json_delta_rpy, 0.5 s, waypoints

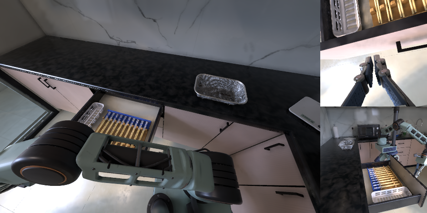R 26 665 733, 45 12 -89, -7 -98 -17, 6. Base. Camera -8 146 1349, 58 8 -81, 14 -99 0

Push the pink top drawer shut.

{"arm": {"position": {"x": 11.3, "y": -1.4, "z": -5.0}, "rotation": {"roll": 0.2, "pitch": 0.2, "yaw": 0.1}, "grip": 0.06}, "base": {"forward": -0.1, "left": 0.0, "turn_left": 0.0}}
